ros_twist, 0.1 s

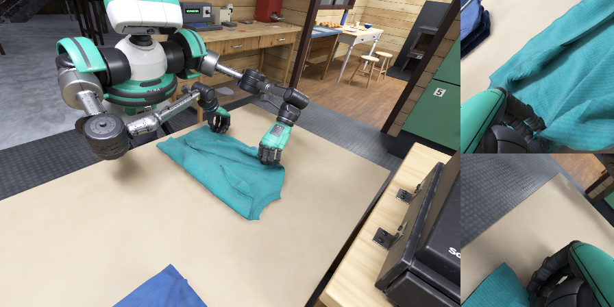R 335 150 814, 2 -6 -100, -14 99 -6, 0, tips 16 48 120, 21 56 124, 4 56 123, -13 55 122, -28 57 109. L 608 138 839, 0 7 -100, -10 99 7, 0, tips 18 -45 122, 23 -58 127, 3 -52 124, -13 -49 122, -28 -51 109. Base. Camera 924 -430 1331, -51 61 -61, 71 69 9

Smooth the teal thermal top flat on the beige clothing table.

right_twist: {linear: {x: 0.004, y: -0.007, z: 0.001}, angular: {x: 0.00, y: 0.00, z: 0.00}}
right_gripper: {position: 0.000}
right_thumb: {thumb_x: 0.006, thumb_y: 0.030, thumb_z: -0.021}
right_index: {index_x: -0.002, index_y: -0.019, index_z: -0.009}
right_middle: {middle_x: 0.000, middle_y: -0.013, middle_z: -0.002}
right_ring: {ring_x: 0.000, ring_y: -0.017, ring_z: 0.000}
right_little: {little_x: 0.000, little_y: 0.000, little_z: 0.000}
left_twist: {linear: {x: 0.000, y: 0.000, z: 0.000}, angular: {x: 0.00, y: 0.00, z: 0.00}}
left_gripper: {position: 0.000}
left_thumb: {thumb_x: 0.000, thumb_y: 0.000, thumb_z: 0.000}
left_index: {index_x: 0.000, index_y: 0.000, index_z: 0.000}
left_middle: {middle_x: 0.000, middle_y: 0.000, middle_z: 0.000}
left_ring: {ring_x: 0.000, ring_y: 0.000, ring_z: 0.000}
left_little: {little_x: 0.000, little_y: 0.000, little_z: 0.000}
cmd_vel: {linear: {x: 0.000, y: 0.000}, angular: {z: 0.00}}
